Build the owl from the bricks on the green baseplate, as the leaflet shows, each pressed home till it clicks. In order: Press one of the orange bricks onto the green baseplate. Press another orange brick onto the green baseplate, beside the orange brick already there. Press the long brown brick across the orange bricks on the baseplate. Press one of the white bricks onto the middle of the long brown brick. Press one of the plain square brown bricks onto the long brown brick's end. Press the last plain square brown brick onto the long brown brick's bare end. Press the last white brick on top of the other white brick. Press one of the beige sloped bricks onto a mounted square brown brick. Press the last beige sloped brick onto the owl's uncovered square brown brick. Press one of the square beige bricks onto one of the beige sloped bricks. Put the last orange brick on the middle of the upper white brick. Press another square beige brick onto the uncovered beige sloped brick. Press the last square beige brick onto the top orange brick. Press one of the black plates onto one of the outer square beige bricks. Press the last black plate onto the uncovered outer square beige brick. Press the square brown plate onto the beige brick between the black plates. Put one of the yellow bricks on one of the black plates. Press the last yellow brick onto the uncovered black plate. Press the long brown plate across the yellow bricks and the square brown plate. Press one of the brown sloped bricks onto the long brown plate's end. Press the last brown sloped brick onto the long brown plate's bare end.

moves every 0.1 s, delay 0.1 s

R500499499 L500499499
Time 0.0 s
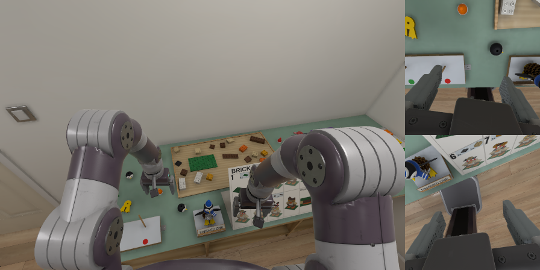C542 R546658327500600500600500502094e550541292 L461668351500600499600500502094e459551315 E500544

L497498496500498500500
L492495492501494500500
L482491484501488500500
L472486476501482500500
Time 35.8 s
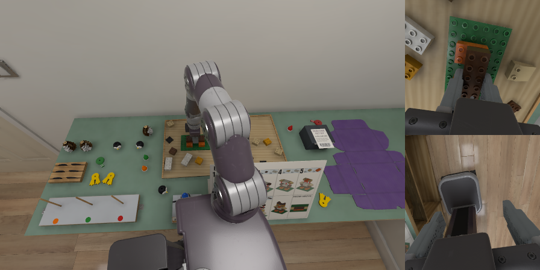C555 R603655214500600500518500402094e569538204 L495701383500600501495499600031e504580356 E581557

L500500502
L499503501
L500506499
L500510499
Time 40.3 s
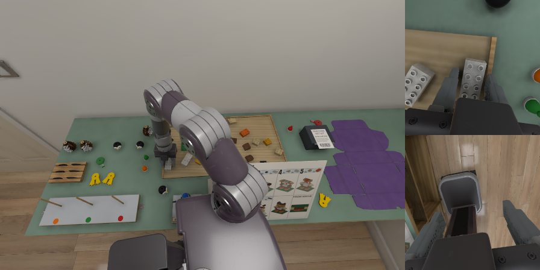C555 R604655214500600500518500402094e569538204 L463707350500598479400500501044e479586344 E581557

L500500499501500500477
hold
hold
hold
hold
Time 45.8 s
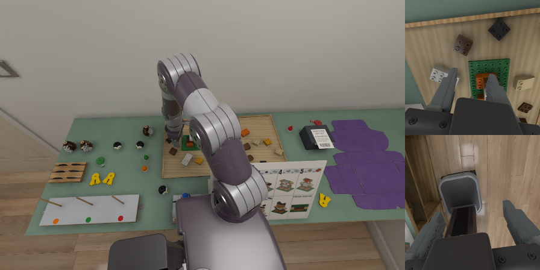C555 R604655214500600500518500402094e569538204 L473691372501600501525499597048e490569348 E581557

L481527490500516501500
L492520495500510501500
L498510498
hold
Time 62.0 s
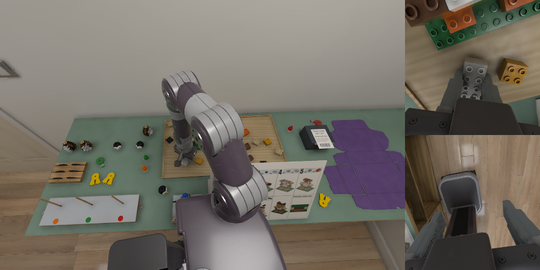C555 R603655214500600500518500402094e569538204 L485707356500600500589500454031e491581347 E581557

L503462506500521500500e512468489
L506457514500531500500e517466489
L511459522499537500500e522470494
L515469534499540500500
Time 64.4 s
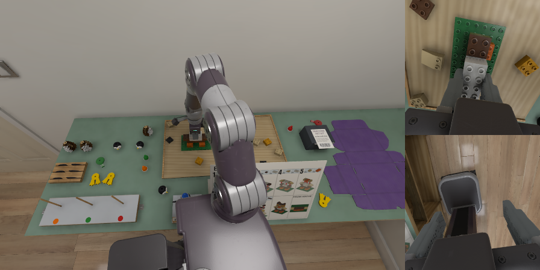C555 R603655214500600500518500402094e569538204 L496692383500600501506501400031e505572353 E581557

L501512499
L501511499
hold
hold
L501505499
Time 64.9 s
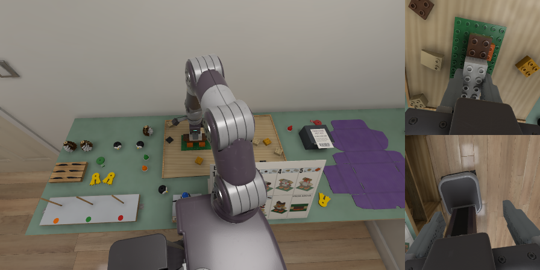C555 R603655214500600500518500402094e569539205 L495693384499600501506501400031e505574355 E581557

L500501499500500500513
L500500499
hold
hold
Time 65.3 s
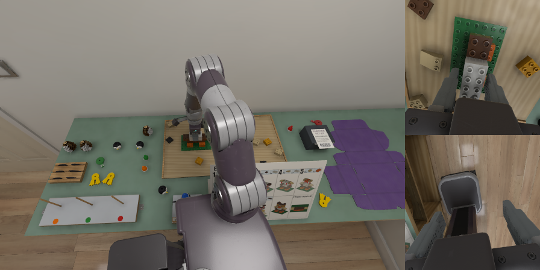C555 R603655213500600500518500402094e569538204 L495693383500600501506501400044e505573353 E581557

L501497499
L501492499
L502485500499500500500
L509480505
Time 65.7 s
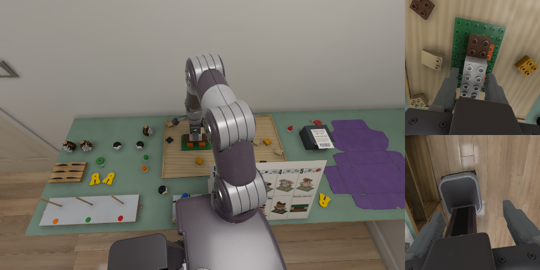C555 R603655213500600500518500402094e569538204 L496691383499600501506501400044e506572353 E581557

L518478512500499499496
L530485520500494499500
L540494528500489500500
L545503530500484500500
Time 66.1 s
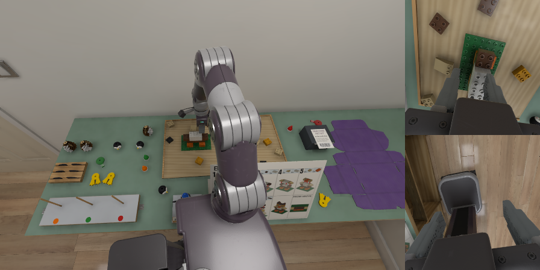C555 R603655214500600500518500402094e569538204 L505684390500600500512500401040e511568353 E581557

L543508529500482498500
L535509523502484493500
L528508517504488488500
L524506515507493484500
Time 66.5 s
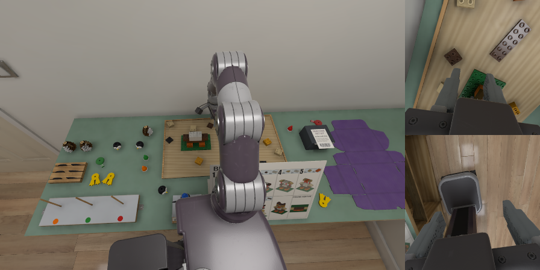C555 R603655213500600500518500402094e568538204 L521688401505600501535500406040e521574358 E581557

L525507516508496481500
L527508519509498480500
L529511521509499481500
L529516521506500488500
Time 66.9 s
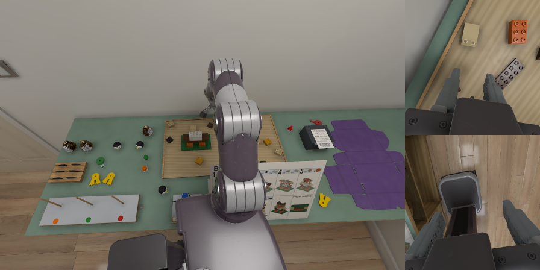C555 R603655213500600500518500402094e569538204 L535692411533593514540500408040e519583361 E581557

L529520520503500495500
L521519515
L511515507501500499500
L504508502
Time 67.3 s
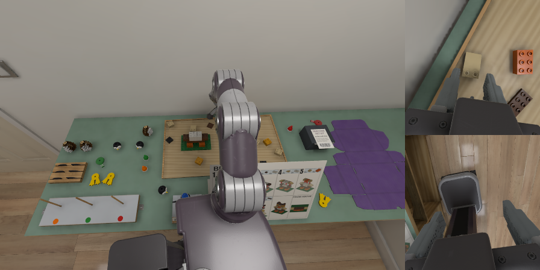C555 R603655213500600500518500402094e569538204 L543699417537592516540500408040e523591363 E581557

hold
hold
hold
hold
hold
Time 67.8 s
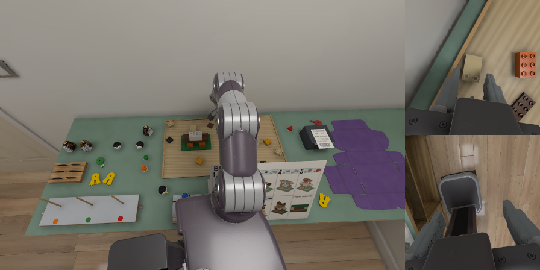C555 R603655213500600500518500402094e569538204 L544701417537591516540500408040e523594364 E581557

L499499499
hold
L499499499
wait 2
L503507500
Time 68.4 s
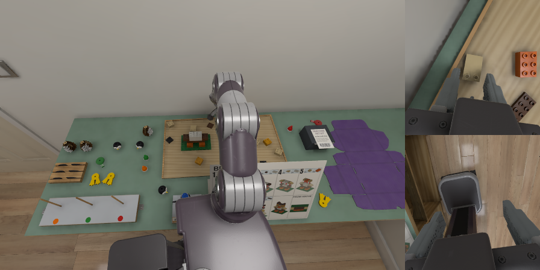C555 R603655213500600500518500402094e569538204 L543701417537591516540500408040e523594364 E581557

L506515501500501500500
L507517502
L506512502500500500496
L503507500
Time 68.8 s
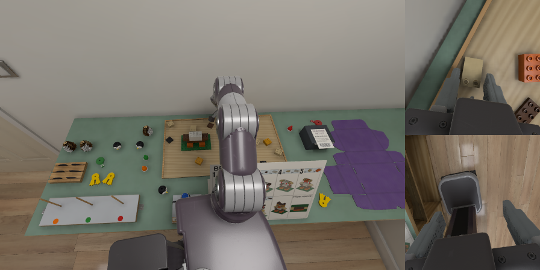C555 R603655213500600500518500402094e569538204 L545706418537591515539500408040e524599365 E581557

L501502499501500500500
hold
L500499500
hold
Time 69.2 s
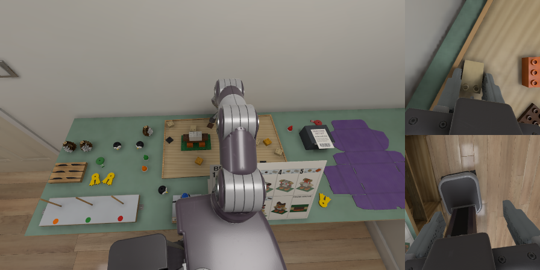C555 R603655213500600500518500402094e569538204 L546708418537591516539500408036e525601365 E581557

L500499499500500500485
hold
hold
hold
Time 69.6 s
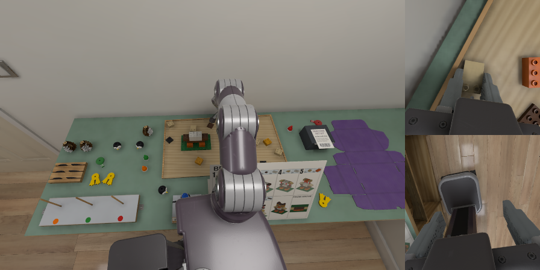C555 R603655213500600500518500402094e569538204 L546708418537591516539500408031e525601365 E581557

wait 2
L500493499
L498485497500501500500
L491475491500503500500
L483469484500505500500
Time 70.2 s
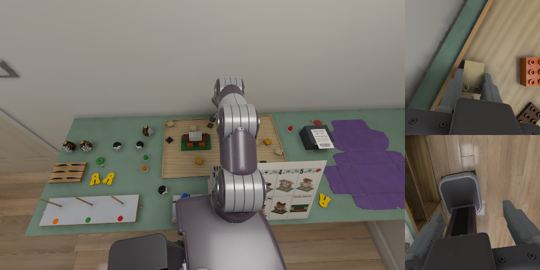C555 R603655213500600500518500402094e569538204 L546706418537591516539500408031e525598365 E581557

L474469475500508500500
L468472468499510500500
L464478465499511500500
L463483464499511500500
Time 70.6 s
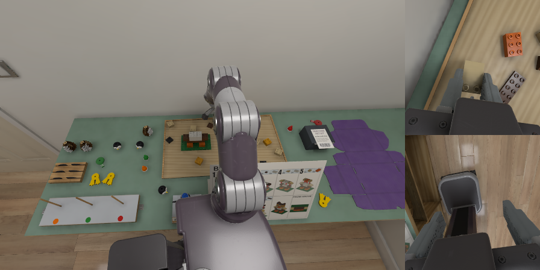C555 R603655213500600500518500402094e569538204 L536693409539591513529501404031e518585360 E581557

L461487463499511501500
L461490462499510501500
L463495464499509500500
L467500468499508500500
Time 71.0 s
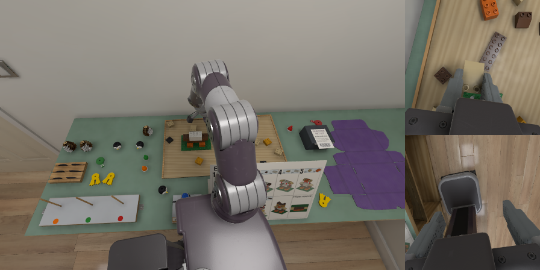C555 R603655213500600500518500402094e569538204 L521687394540591507514501401031e508577353 E581557

L477505478499505501500
L487508487499503501500
L495506494
hold
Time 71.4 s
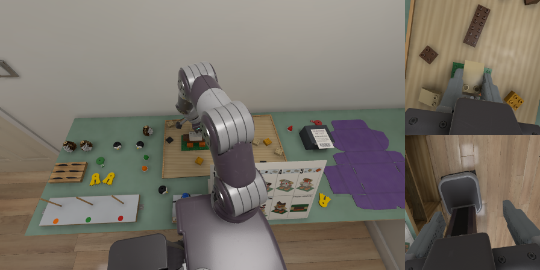C555 R603655214500600500518500402094e569538204 L510689384541591502506500400031e501577350 E581557

hold
hold
L498503497
L496506496
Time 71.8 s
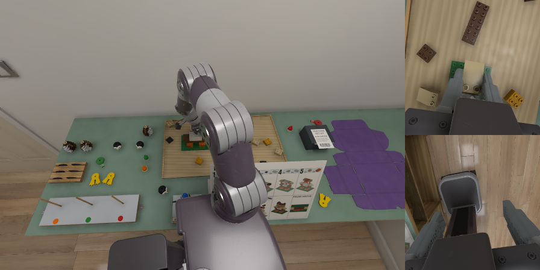C555 R603655213500600500518500402094e569538204 L510690384540591502506500400031e500578350 E581557

L496505498
L497502500
L498501502
L499501503
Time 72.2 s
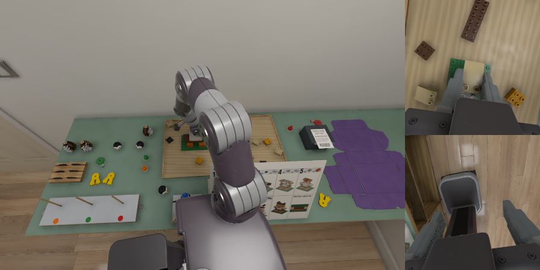C555 R603655214500600500518500402094e569538204 L509691384541591502506500400031e499579350 E581557

L500503502
L501506500
L501507499
L502508499
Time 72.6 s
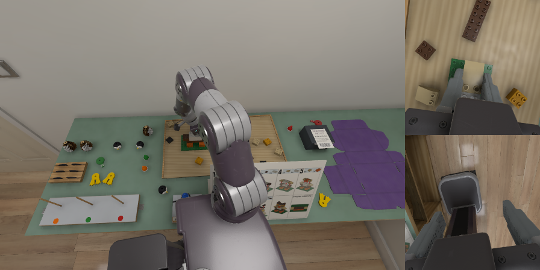C555 R603655214500600500518500402094e569538204 L509692384541591502506500400031e499579351 E581557

L502507499
hold
hold
L501504499
L500501499500500500513
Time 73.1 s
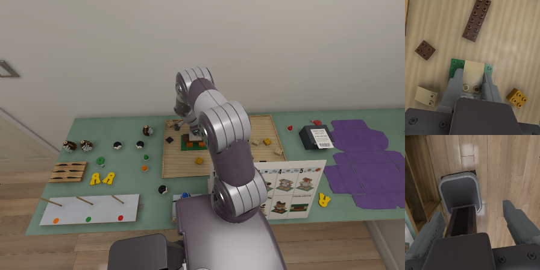C555 R603655214500600500518500402094e569539205 L509692385541591502506500400031e499580351 E581557

L500500499
hold
hold
L500497498
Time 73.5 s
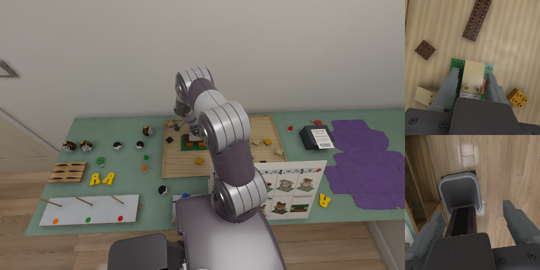C555 R603655213500600500518500402094e569538204 L509692384541591502506500400044e499580350 E581557

L500492499
L500485500500500501500
L499476500500500505500
L496469502500500509504
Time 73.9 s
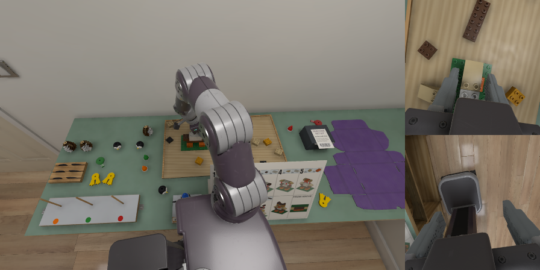C555 R603655213500600500518500402094e569538204 L508687384538592502506500400044e501574348 E581557

L491462508499500513500
L487459513498499516500
L484462516498492517500
L484469517498485516500
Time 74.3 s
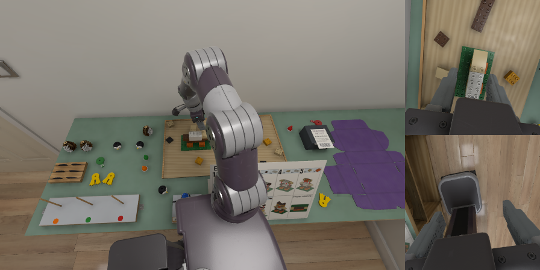C555 R603655214500600500518500402094e569538204 L504672388520598502508500400048e506564346 E581557

L484475517497480514500
L484483516497476511500
L485497518498473507500
L486512518499471502500
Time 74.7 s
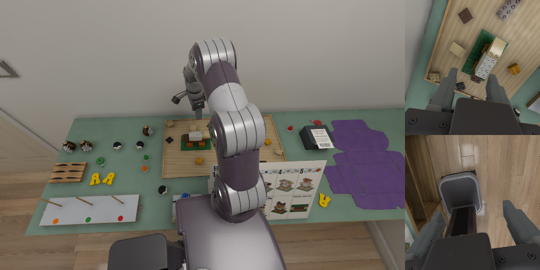C555 R603655214500600500518500402094e569538204 L496664397500600500544500410048e510560347 E581557

L488528515499465500500
L491540511500459500500
L495549507501457500500
L497552504501457500500
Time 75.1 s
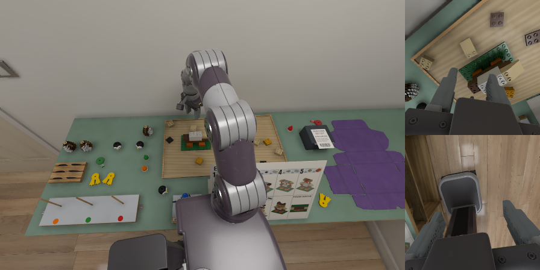C555 R603655213500600500518500402094e569538204 L492677402500600499580500441048e507570353 E581557

L498550501501461500500
L499546500501468500500
L500535499501478500500
L501524499501486500500
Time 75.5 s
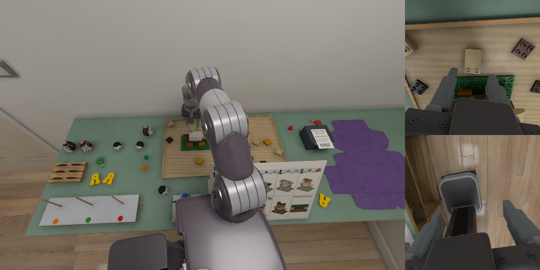C555 R603655213500600500518500402094e569538204 L491698403500600499599500488048e505586359 E581557

L501512499501493500500
hold
L500499499
hold
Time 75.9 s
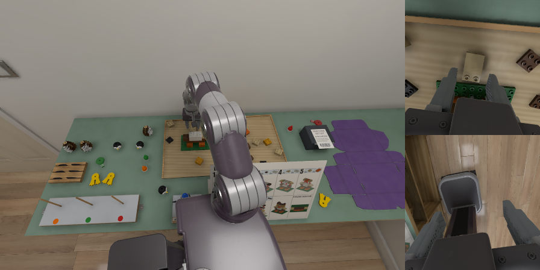C555 R603655213500600500518500402094e569538204 L491702403500600500600500497048e504591360 E581557

L500500499
L500507499
L500514499500501500500
L500515499
L500511499500500500496
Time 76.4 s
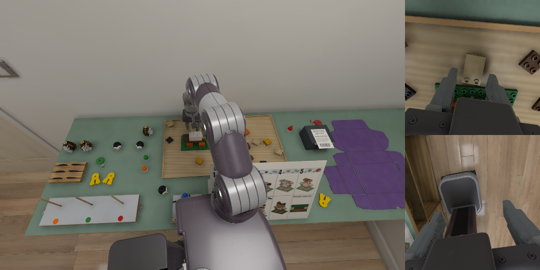C555 R603655213500600500518500402094e569538204 L491706403500600500600500497048e504594361 E581557

L500506499
L500503499
L500500500501500500500
hold
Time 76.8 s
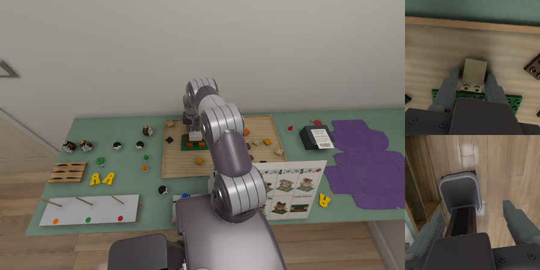C555 R603655213500600500518500402094e569538204 L491709403500600500600500497044e504598361 E581557

hold
L501498499500500500477
hold
L500499499
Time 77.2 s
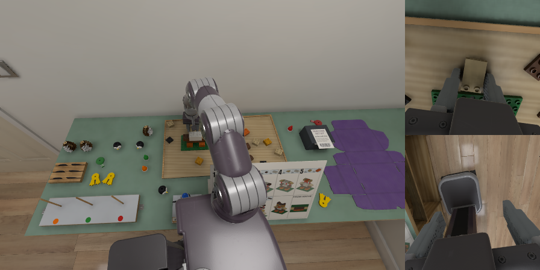C555 R603655213500600500518500402094e569538204 L491709403500600500600500497031e504597361 E581557

hold
hold
hold
L500492500500498500500
L498484500500494500500
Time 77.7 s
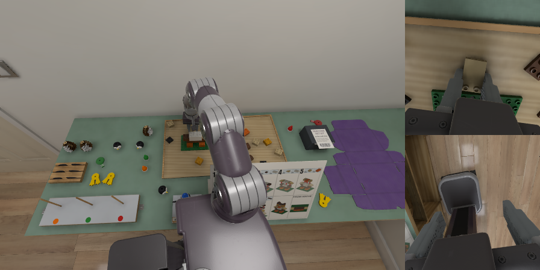C555 R603655213500600500518500402094e569538204 L491709403500600500600500497031e504597361 E581557

L493474500500482500500
L489467499500469499500
L486465496500461499500
L485467492500457500500
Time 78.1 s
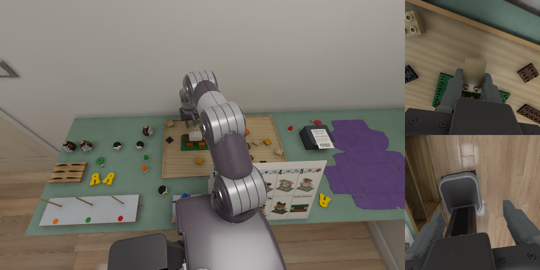C555 R603655213500600500518500402094e569538204 L487696403500600501593500537031e502587358 E581557

L484472487499457500500
L484478482499457499500
L485486475500456499500
L488493470500457500500
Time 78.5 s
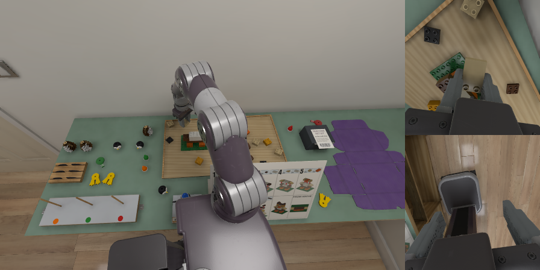C555 R603655213500600500518500402094e569538204 L481687397500600500558500581031e499579355 E581557

L495502468500459500500
L503509469499463500500
L509510476499473500500
L510508486500484500500
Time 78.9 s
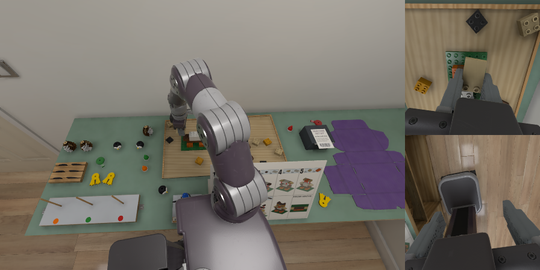C555 R603655214500600500518500402094e569538204 L480689384500600500501500600031e497574349 E581557

L507504494500492500500
hold
L501499499
hold
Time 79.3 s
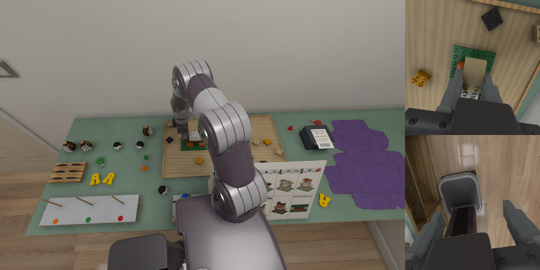C555 R603655213500600500518500402094e569538204 L482691382500600500494500600031e498574349 E581557

L501500499
L503503501
L505506502
L505505502
L503502500
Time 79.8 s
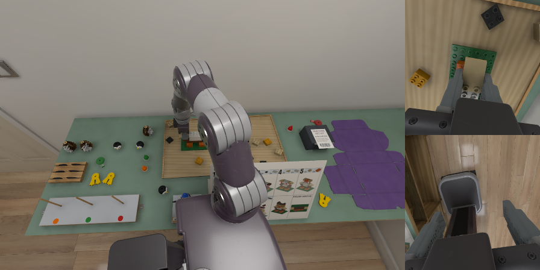C555 R603655214500600500518500402094e569538204 L483692383500600499494501600031e499575350 E581557

L502501498
L501501496
L501502497
L500505498
